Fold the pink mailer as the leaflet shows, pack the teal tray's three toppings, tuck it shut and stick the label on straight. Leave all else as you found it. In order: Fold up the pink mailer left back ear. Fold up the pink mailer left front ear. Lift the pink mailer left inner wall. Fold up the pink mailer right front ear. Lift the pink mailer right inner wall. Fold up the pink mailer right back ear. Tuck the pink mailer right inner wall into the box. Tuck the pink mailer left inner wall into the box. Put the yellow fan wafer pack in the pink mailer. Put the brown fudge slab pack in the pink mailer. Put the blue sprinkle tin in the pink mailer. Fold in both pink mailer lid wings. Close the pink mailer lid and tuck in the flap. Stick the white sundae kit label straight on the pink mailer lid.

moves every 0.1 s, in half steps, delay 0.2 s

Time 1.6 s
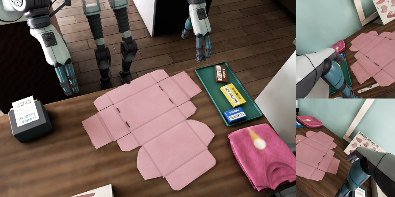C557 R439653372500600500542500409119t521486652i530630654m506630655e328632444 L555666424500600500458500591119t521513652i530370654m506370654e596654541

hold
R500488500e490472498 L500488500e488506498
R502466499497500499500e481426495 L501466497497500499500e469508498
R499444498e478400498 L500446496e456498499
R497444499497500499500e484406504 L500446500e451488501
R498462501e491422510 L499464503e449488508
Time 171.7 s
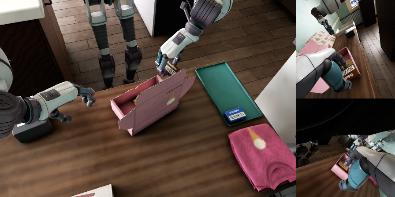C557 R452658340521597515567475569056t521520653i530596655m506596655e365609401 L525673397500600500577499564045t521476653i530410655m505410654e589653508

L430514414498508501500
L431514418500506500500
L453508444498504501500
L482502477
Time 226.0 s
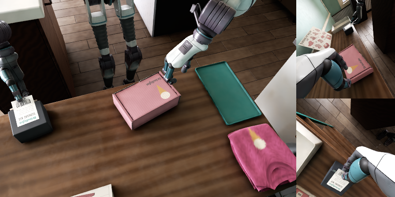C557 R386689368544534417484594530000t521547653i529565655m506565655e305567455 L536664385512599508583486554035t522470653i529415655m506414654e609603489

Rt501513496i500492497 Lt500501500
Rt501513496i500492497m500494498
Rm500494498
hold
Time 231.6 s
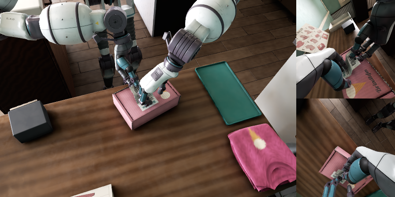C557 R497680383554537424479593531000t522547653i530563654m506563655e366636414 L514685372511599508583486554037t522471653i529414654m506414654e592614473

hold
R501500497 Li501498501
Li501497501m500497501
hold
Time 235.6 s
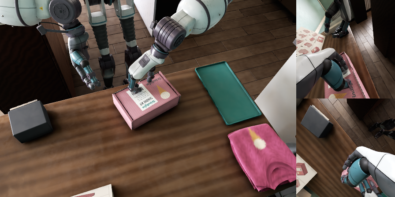C557 R460663371554537424479593531020t521538653i530578655m506578655e331607425 L504685388511599507583486554036t522471653i530415654m506414654e596616478

Li500497501
Lm500499501
R500502500 Li500496501m500498501
hold
R500502500 Li500495501
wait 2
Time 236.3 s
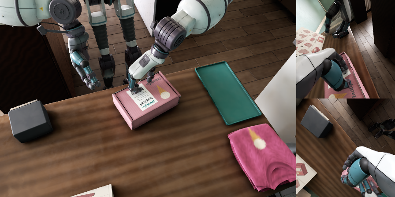C557 R460663371554537424479593531020t521538653i530578655m506578655e331607425 L504685388511599507583487554036t522471653i530415654m506414654e596616478

Li501495501
Rt500496500i500504500m500504500 L505488502t500504500i501490501m500493501
Rt500493500i500507500m500508500 L512448508t500507500i501485501m499489501
Rt500490500i500510500m500510500 L529424518t500510500i500488500m500489500
Rt500489500i500510500m500510500 L553430539t500511500i499493499m500491499e548456543
Rt500489500i500511500m500510500 L571450555t500509500i499496499m500494499e556464561
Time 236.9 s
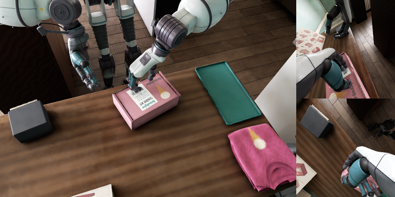C557 R460663370554537424479593531031t521533653i530584655m506584655e331607425 L506678389512599507583486554052t521476653i531403655m505405655e600611480

Rm500507500 L577456559i500498500m500497500e555468570
L578458557e552470574
L577458555e549468575
L575458555i500501500
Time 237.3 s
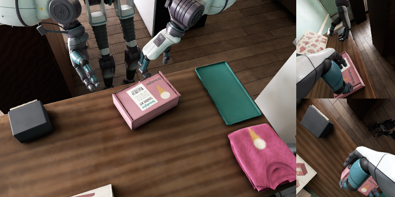C557 R460663371554537424479593531054t521521653i530596655m506595655e331607425 L520667400512599507583487554068t521486653i530397655m506398654e612604495

L575456555
L560466544
L531484522
hold
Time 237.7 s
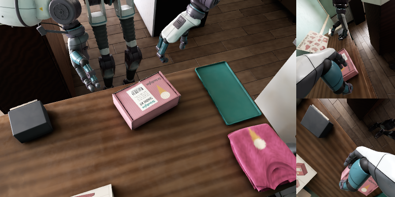C557 R460663371554537424479593531055t521520653i530596655m506596655e331607425 L536658412512599507583487554068t521486653i530398655m506397655e620598511

hold
hold
hold
hold
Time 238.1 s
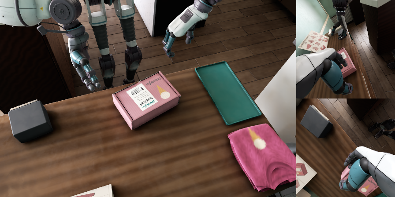C557 R459663371554538424479593531055t521520653i530596655m506596655e331607425 L538657413512599507583486554068t521486653i530398655m506398655e621598512

R502500504 L502500504
R501500502 L501500502
hold
hold
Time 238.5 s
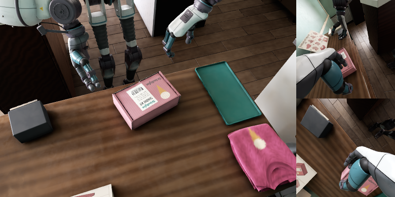C557 R460663371554537424479593531055t521520653i530596655m506596655e331607425 L538656414512599507583486554068t521486653i530398655m506398655e621598512

hold
hold
hold
hold
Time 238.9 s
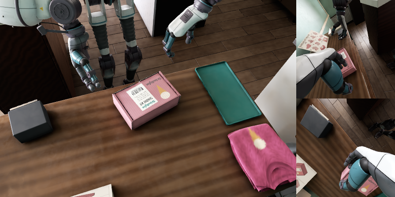C557 R460663371554537424479593531055t521520653i530596655m506596655e331607425 L538656413512599508583486554068t521486653i530398655m506398655e621598512

hold
hold
hold
hold
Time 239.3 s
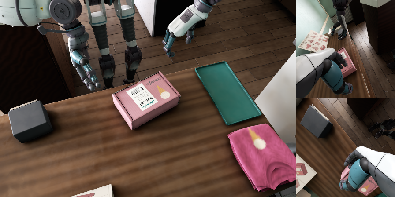C557 R460663371554537424479593531055t521520653i530596655m506596655e331607425 L538656413512599508583486554068t521486653i530398655m506398655e621598512

done
